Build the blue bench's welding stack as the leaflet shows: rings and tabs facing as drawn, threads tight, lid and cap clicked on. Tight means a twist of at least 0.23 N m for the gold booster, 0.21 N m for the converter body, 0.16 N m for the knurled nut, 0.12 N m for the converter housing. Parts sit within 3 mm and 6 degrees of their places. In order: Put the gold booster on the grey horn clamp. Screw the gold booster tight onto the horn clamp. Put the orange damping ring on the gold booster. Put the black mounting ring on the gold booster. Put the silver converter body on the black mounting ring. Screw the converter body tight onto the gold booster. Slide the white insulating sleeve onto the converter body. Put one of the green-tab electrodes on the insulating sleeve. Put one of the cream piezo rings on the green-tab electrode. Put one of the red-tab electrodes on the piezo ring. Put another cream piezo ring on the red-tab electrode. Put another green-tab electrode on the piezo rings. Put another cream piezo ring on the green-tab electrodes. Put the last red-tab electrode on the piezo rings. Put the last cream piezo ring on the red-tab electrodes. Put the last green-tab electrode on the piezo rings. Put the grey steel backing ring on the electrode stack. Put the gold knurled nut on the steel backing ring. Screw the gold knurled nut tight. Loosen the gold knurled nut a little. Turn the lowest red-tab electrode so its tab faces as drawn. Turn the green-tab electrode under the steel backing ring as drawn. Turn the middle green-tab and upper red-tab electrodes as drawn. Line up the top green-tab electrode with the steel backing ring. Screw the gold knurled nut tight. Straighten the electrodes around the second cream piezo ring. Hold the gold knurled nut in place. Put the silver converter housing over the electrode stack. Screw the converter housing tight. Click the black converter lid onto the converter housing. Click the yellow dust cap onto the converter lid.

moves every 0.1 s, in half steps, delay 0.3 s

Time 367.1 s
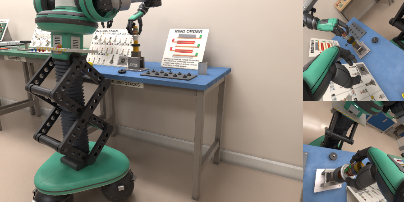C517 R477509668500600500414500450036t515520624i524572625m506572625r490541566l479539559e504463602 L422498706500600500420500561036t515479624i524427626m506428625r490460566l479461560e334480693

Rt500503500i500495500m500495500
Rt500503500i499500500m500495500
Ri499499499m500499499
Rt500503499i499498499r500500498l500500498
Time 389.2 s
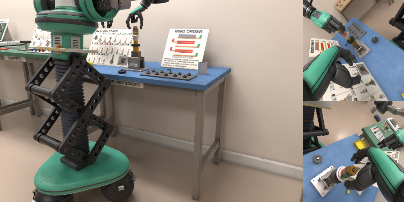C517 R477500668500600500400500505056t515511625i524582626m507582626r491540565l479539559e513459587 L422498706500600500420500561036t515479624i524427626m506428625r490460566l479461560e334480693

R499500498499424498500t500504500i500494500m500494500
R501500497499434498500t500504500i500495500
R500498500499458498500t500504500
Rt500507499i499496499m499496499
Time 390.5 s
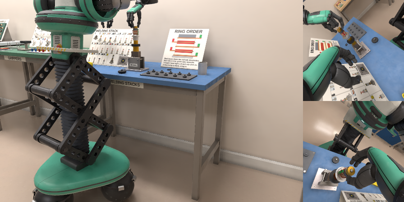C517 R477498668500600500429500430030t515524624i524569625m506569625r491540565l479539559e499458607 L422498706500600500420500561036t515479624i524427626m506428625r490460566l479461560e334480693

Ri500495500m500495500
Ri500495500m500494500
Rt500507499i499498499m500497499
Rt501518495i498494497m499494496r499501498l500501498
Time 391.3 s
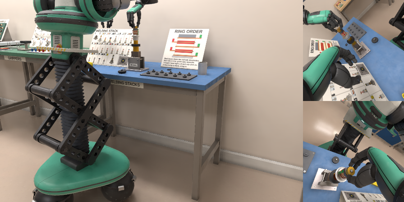C517 R477498668500600500428500430019t515527624i523562625m506561625r490540565l479539559e499458607 L422498706500600500420500561036t515479624i524427626m506428625r490460566l479461560e334480693

Rr500500497l500500498
Rr500500497l500500498
R500498500500504500500
R500498500500524500500r500501498l500501498
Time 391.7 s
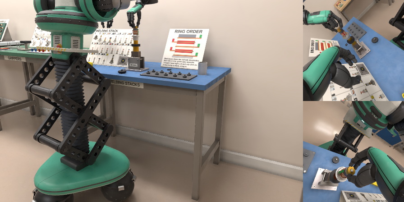C517 R477498668500600500428500430018t515529624i523561625m507561625r490540560l479540555e499458607 L422498706500600500420500561036t515479624i524427626m506428625r490460566l479461560e334480693

R500500500500546500500e525496472
R500500500500560500500
R500498500500566500500r499501499l500501499
R500498500501568502500
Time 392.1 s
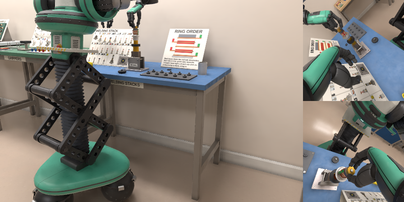C517 R477498668500600500421500438018t515529624i524561625m507561625r490541558l479541552e502458604 L422498706500600500420500561036t515479624i524427626m506428625r490460566l479461560e334480693

R500498500501568502500e536498442
R500498500501564502500i498488496r500501499
R498498501500560500500
R498498501500556500500
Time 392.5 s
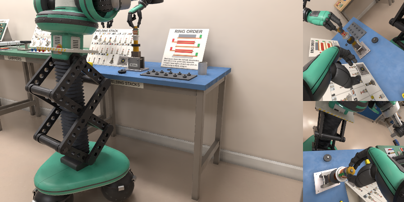C517 R477498668501600500402501480018t514529624i524561625m507561625r490542557l478542551e509459594 L422498706500600500420500561036t515479624i524427626m506428625r490460566l479461560e334480693

R500498500502552499500e518488455
R500498500503546501500
R500498500501540502500t506523492i498489496m498489495r500501500
R500498500501536502500t507521493i498491497m499490496
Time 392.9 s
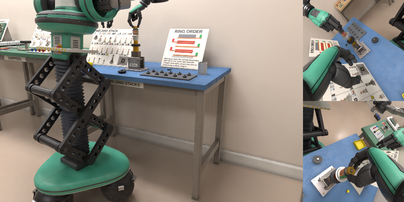C517 R477498668501600500402501522018t513529624i524561625m507561625r490542556l478542551e514457584 L422498706500600500420500561036t515479624i524427626m506428625r490460566l479461560e334480693

R499498503500536500500t508523492i498489496m499489495
R498498501500534500500t508526491i498488496m500488495
R498498501500532500500e503484477
R498498501502520499500m499489495
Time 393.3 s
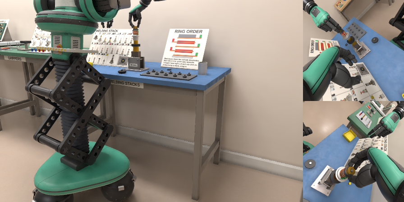C517 R477498668500600500412500548017t512529624i524561625m506561625r490543556l478542551e516456578 L422498706500600500420500561036t515479624i524427626m506428625r490460566l479461560e334480693

R498498501502508499500
R498498501500502500500
Rt509527490
hold
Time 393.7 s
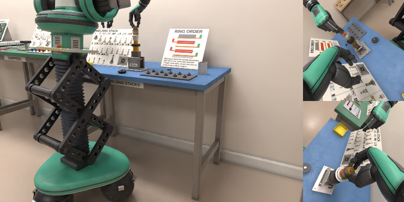C517 R477498668500600501423500563017t512529624i525561625m506561625r490543556l478542551e516454574 L422498706500600500420500561036t515479624i524427626m506428625r490460566l479461560e334480693

R498498501500502500500
R498498501500512500500
R498498501500522500500
R499498503500528500500
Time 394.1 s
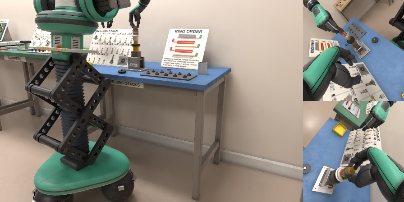C517 R477498668500600500423500564017t513529624i525561625m506560625r490543556l478542551e516454574 L422498706500600500420500561036t515479624i524427626m506428625r490460566l479461560e334480693

R499500503502530499500
R499498503502530499500
R499498503500530500500
R499498503500530500500
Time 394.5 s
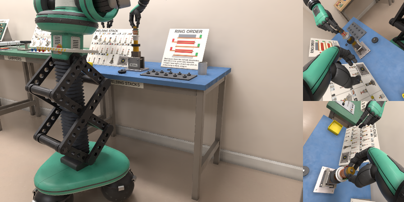C517 R477498668500600500434500575017t514529624i525560625m506560625r490543556l478542551e517452571 L422498706500600500420500561036t515479624i524427626m506428625r490460566l479461560e334480693

R499498503500530500500e496478489
R501498502499530498500
R502498503499530498500t510527490i497489496
R502498503502530499500
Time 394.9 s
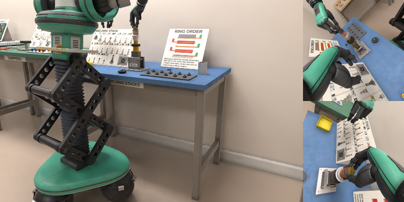C517 R477498668500600501451499587016t513529624i525560625m506561625r490543556l478542551e516449568 L422498706500600500420500561036t515479624i524427626m506428625r490460566l479461560e334480693

R502498503502528499500
R502498503500520500500
Rt512527490
hold
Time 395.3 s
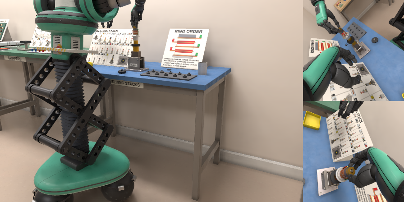C517 R477498668500600501469499595017t512529624i524560625m506561625r490543556l478542551e515446567 L422498706500600500420500561036t515479624i524427626m506428625r490460566l479461560e334480693

hold
Rt507514496i498494498m500494498
Rt499500500i500499500m500499500
R501500502t500499500i500501500m500501500
Rt501499500i500502500m500502500
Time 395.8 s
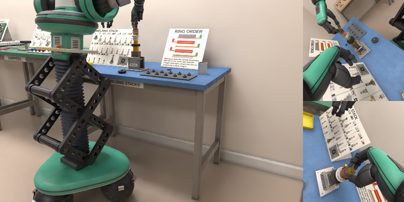C517 R477498668500600501475499597017t512529624i524560625m506561625r490543556l478542551e515446567 L422498706500600500420500561036t515479624i524427626m506428625r490460566l479461560e334480693

Rt501499500i500502500m500503500
Rt501499500i500503500m500503500
Rt502496500i500507500m500506500r500498503l501498502
Rt503497500r500497504l501498503
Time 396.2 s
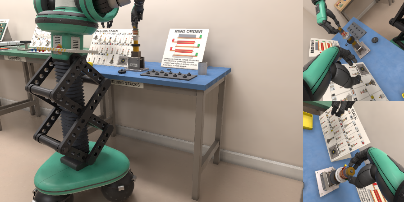C517 R477498669500600501475499597022t511525624i524562625m506563625r490543556l478542551e515446567 L422498706500600500420500561036t515479624i524427626m506428625r490460566l479461560e334480693

Rt503499500i499505500r500498507l500498506
Rt502501500
Rm500501500r500500504
Rr500500502l501500502
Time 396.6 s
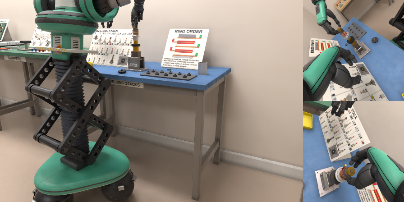C517 R477498669500600501475499597031t514522624i524568625m506569625r490541560l479540554e515446567 L422498706500600500420500561036t515479624i524427626m506428625r490460566l479461560e334480693

R500498500499478498500r500500502
R500498500499442498500l500500502
R500500500500412500500l500500501
R500502500501396502500
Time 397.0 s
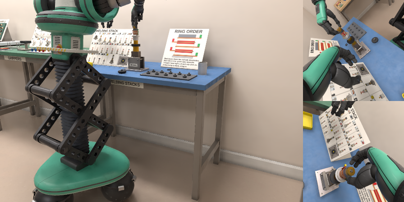C517 R477498669501600500470500595032t515523624i523570625m506570625r490540565l479539558e515446567 L422498706500600500420500561036t515479624i524427626m506428625r490460566l479461560e334480693

R499500498499390503500e492538569
R497500499498388501500
R497498499500386500500
R496502498500386500500e459516597
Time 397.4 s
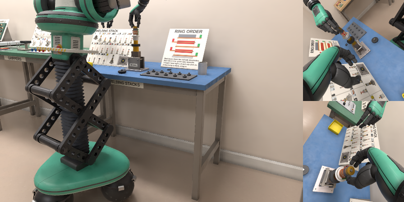C517 R477498668501600500417501555032t515523624i523570625m506570625r490540566l479539559e516456577 L422498706500600500420500561036t515479624i524427626m506428625r490460566l479461560e334480693

R499500498500386500500
R501500497497388499500e440496592
R499498498497404499500
R499498498498444497500
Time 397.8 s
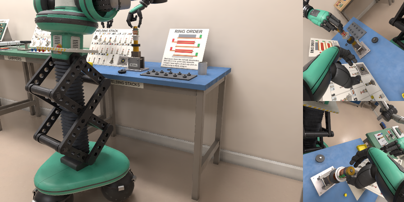C517 R477498668500600502402500478032t515523624i523570625m506570625r490540566l479539559e508459595 L422498706500600500420500561036t515479624i524427626m506428625r490460566l479461560e334480693

R500500500498480497500
hold
hold
Rt500496500i500505500m500504500
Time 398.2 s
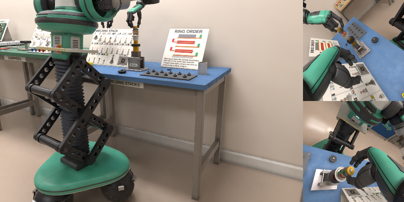C517 R476498668500600501421500438032t515523624i523570625m506570625r490540566l479539559e501459605 L422498706500600500420500561036t515479624i524427626m506428625r490460566l479461560e334480693

R499498498t500493500i500508500m500508500
R499498498t500493500
hold
hold
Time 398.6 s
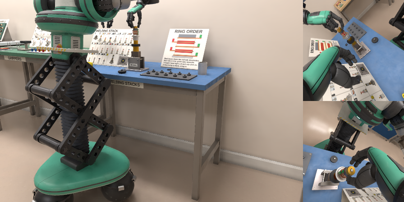C517 R477498668500600500421500438039t515520624i523574625m506574625r490540566l479539559e501459606 L422498706500600500420500561036t515479624i524427626m506428625r490460566l479461560e334480693

hold
R500504500
R500516500
R500530500
R502538499
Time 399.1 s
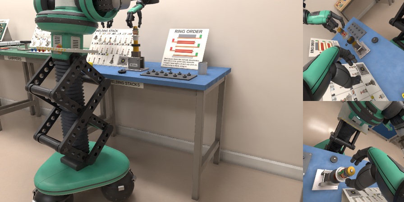C517 R477498668500600500421500438047t515516624i524578625m506578625r490540566l479539559e501459605 L422498706500600500420500561036t515479624i524427626m506428625r490460566l479461560e334480693

R502538499
R500532500
R500522500
R500510500
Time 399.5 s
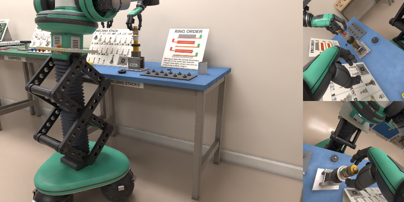C517 R477504668500600500421500438047t515516624i524578625m506578625r490540566l479539559e502462605 L422498706500600500420500561036t515479624i524427626m506428625r490460566l479461560e334480693

hold
hold
Rt500502500i500499500m500499500
Rt500506500i500496500m500495500
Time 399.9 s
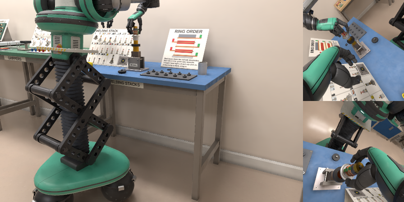C517 R477508668500600500421500438047t515516624i524578625m506578625r490540566l479539559e502464605 L422498706500600500420500561036t515479624i524427626m506428625r490460566l479461560e334480693

hold
Rt500505500i500496500m500495500
Rt500504500i500496500m500495500
Rt500504500i500496500m500495500
Rt500504500i500496500m500495500
Rt500501500i500496500m500495500
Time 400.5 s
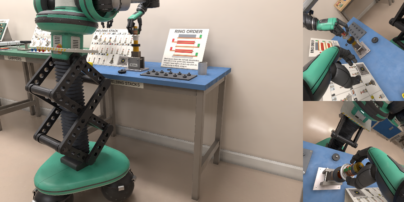C517 R477508668500600500421500438035t515522624i523573625m506572625r490540566l479539559e502464605 L422498706500600500420500561036t515479624i524427626m506428625r490460566l479461560e334480693

Rt500499500i500496500m500495500
Ri500496500m500499500
Ri500496501
Rt500502500i500501500m500498499
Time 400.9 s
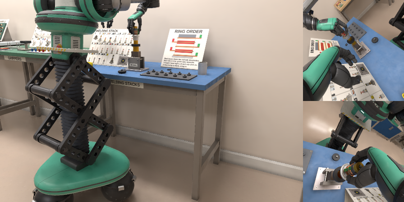C517 R477508668500600500421500438028t515524625i523568625m506567625r490540566l479539559e502464605 L422498706500600500420500561036t515479624i524427626m506428625r490460566l479461560e334480693

Rt501509498i500498499m500495498r500500499l500500499
Rt501516496i499494497m500492497r500500497l501500497
Rt502518496i499492498m500491497
Rt502516496r500500497l501501497
Ri499492498m500491497r500500497
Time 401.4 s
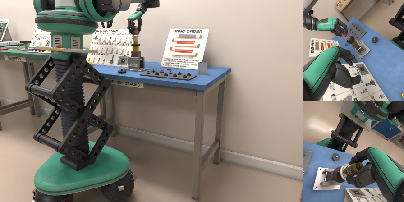C517 R477508668500600500421500438025t515526624i524566625m506565625r490540565l479539558e502464605 L422498706500600500420500561036t515479624i524427626m506428625r490460566l479461560e334480693

Rl500500498
Rr500500497l500500498
hold
R499500498500502500500r500501497l500501498e501490495
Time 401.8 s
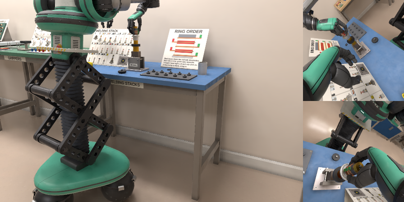C517 R477508668500600500421500438023t515526624i524565625m506564625r490540560l479540554e502464605 L422498706500600500420500561036t515479624i524427626m506428625r490460566l479461560e334480693

R499500498500508500500e505492493
R500498500500512500500
R502500499500512500500t502516496i499493498r499501498l500501499
R502500499500508500500
hold
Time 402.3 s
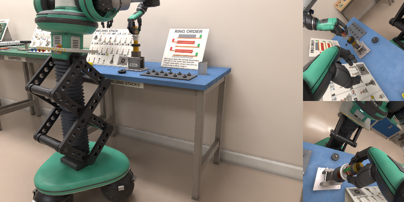C517 R477508668500600500419500442023t514526624i524565625m506564625r490541558l479541552e502463605 L422498706500600500420500561036t515479624i524427626m506428625r490460566l479461560e334480693

Rt504516496r500502499l500500499
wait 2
R499498498500506500500
R499498498500512500500
R500500500500514500500
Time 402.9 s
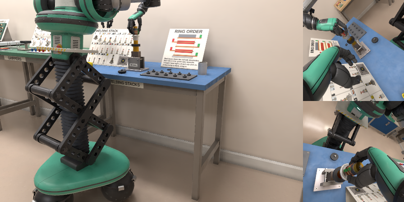C517 R477508668500600500417500445023t514526624i524565625m506564625r490543556l478542551e503463604 L422498706500600500420500561036t515479624i524427626m506428625r490460566l479461560e334480693

R500500500501514502500
R499498498501510502500
R500500500500506500500t506517496m499490496
R500500500
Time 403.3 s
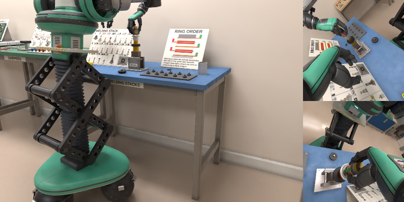C517 R477508668501600500413500451023t513526624i524565625m507565625r490543555l478541551e504463602 L422498706500600500420500561036t515479624i524427626m506428625r490460566l479461560e334480693

hold
Rt507517496i499494499
R500500500500504500500
R500498500502508499500
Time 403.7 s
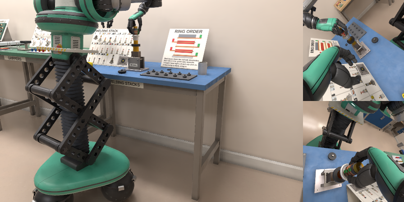C517 R477508668500600500411500454024t513526624i524564625m506565625r490543555l478541551e505463602 L422498706500600500420500561036t515479624i524427626m506428625r490460566l479461560e334480693

R498500501502510499500
R498500501500510500500
hold
R499500503500504500500
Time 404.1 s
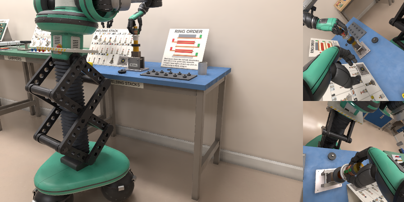C517 R477508668501600500410501456023t516526624i524564625m506565625r490543555l478541551e505463601 L422498706500600500420500561036t515479624i524427626m506428625r490460566l479461560e334480693

hold
Rt502517495i499496498
hold
R498500501500504500500
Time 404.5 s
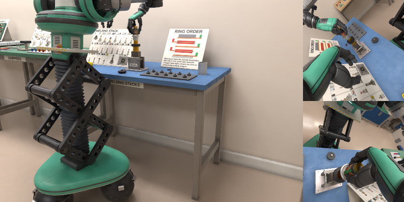C517 R477508668501600500408501460023t516526624i524564625m506565625r490543555l478541551e506463600 L422498706500600500420500561036t515479624i524427626m506428625r490460566l479461560e334480693

R498498501500510500500
R498498501501514502500
R499500503501516502500
R499500503500512500500
hold
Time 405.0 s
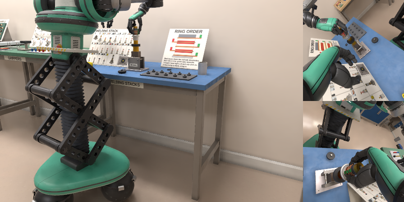C517 R477508668501600500407501462023t516526624i524564624m506565626r490543555l478541551e506463599 L422498706500600500420500561036t515479624i524427626m506428625r490460566l479461560e334480693

hold
Rt502511497i499497499m499492497
Rt500503500i500499500m500498500
R498498501500500500500t500499500i500501500m500501500
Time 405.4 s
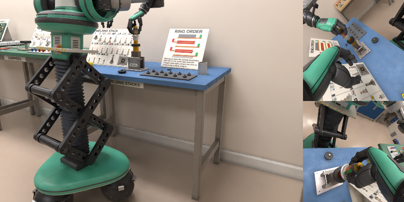C517 R477508668500600500405500469023t515526624i524564624m506566626r490543555l478541551e508464598 L422498706500600500420500561036t515479624i524427626m506428625r490460566l479461560e334480693

Rt500499500i500502500m500501500
R499488503500494500500t501499500i500502500m500502500
R498476501500486500500t501498500i500503500m500502500
R498466501500472500500t500494499i500507500m500508499r500499502l500499501e481478520
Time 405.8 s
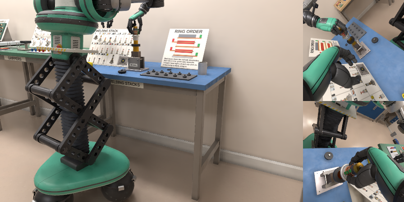C517 R477508668500600500405500469028t514524625i524566625m507567626r490543555l478541551e508464598 L422498706500600500420500561036t515479624i524427626m506428625r490460566l479461560e334480693

R500462500500460500500t500498500i500503500m500504499
R499464498500448500500t500499500i500503501m500503500r500498506l501498505
R499470498500442500500t500504500i500499501m499496500r500498509l501498508
R499482498499460498500t500505499i499499500m499498499
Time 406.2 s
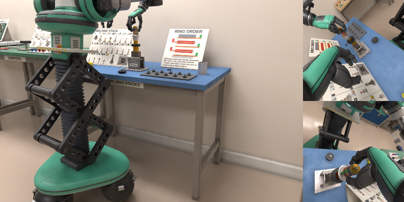C517 R477502668500600500412500452038t515520624i524571625m507574625r490543557l478541551e504460602 L422498706500600500420500561036t515479624i524427626m506428625r490460566l479461560e334480693

R500492500499484498500t501513498i499494499m500494498r500500502l501500502
Rt500502500i500498500m500499500r500500501l500501501
Rt500506499i500495499m500496499r500500499l500501499
R499500498t500495501i500502500m500501501r500500501l500500501
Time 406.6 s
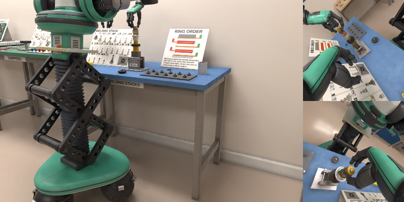C517 R477498668500600500428500430028t515526623i523569625m506570624r490541565l479539559e499459607 L422498706500600500420500561036t515479624i524427626m506428625r490460566l479461560e334480693

Rt500495501
Rt500494501
Rt500499500
Rt500504500i500499500m500498500
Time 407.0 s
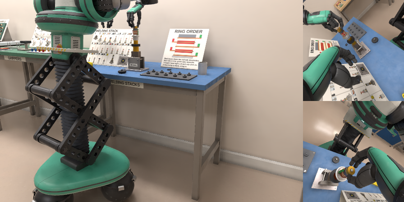C517 R477498668501600500428501430029t515524624i523569625m506569625r490541566l478539559e499459607 L422498706500600500420500561036t515479624i524427626m506428625r490460566l479461560e334480693

Rt500506500i500496500m500495500
Rt500505500
Rt500505500i500496500m500495500
Rt500499500i500496500m500495500
R499498498t500499500i500496500m500495500
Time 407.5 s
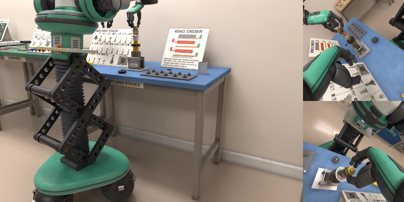C517 R477498668501600500428501430027t515526624i523568625m506567625r490541566l479539560e499459607 L422498706500600500420500561036t515479624i524427626m506428625r490460566l479461560e334480693

Rt500502499i500501500m500499499
Rt501514497i500498499m500497498r500500499l500500499
Rt502524493i499492497m500492496r500500497l501500497
Rt503529490i498488496m499488495
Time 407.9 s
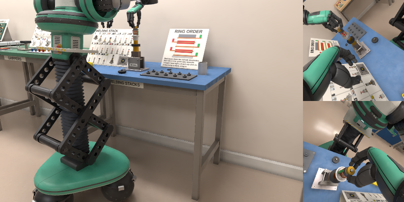C517 R477498668500600500428500430022t515526625i523563625m506562626r490541566l479539560e499459607 L422498706500600500420500561036t515479624i524427626m506428625r490460566l479461560e334480693

Rt503527490r500500497l501501497
Ri498488496m499487494r500500497
Rt504526490m500488495l500500498
Rr500500497l500500498
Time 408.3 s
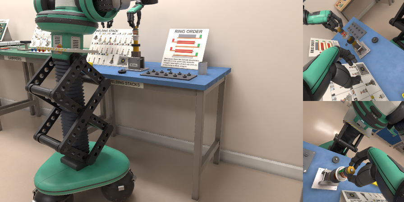C517 R477498668500600500428501430018t514530624i523563625m506562625r490541563l479539557e499459607 L422498706500600500420500561036t515479624i524427626m506428625r490460566l479461560e334480693

hold
R499498498500502500500r500501497l500501498
R499498498500514500500
R499498498500530500500e516494479
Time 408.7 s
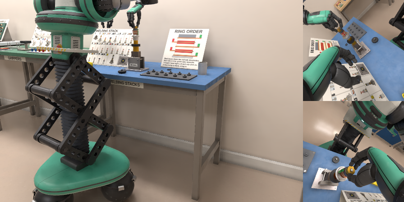C517 R477498668501600500428501430017t515530624i523563625m506561625r490541559l479540554e499459607 L422498706500600500420500561036t515479624i524427626m506428625r490460566l479461560e334480693

R499498498500538500500r500501498l500501499
R499498498500540500500
R499498498501538502500
R497498499501536502500t509526490m499487494r499501499l500501499
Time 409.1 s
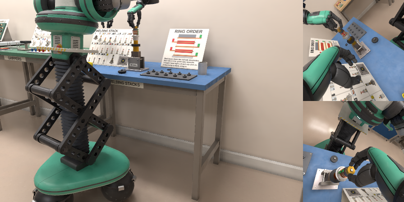C517 R477498668501600500418501443017t512530624i523563625m506562625r490542557l478541552e502458604 L422498706500600500420500561036t515479624i524427626m506428625r490460566l479461560e334480693

R497498499500534500500
R497498499500534500500
R497498499502534499500t511526490e520496470
R498498501502536499500
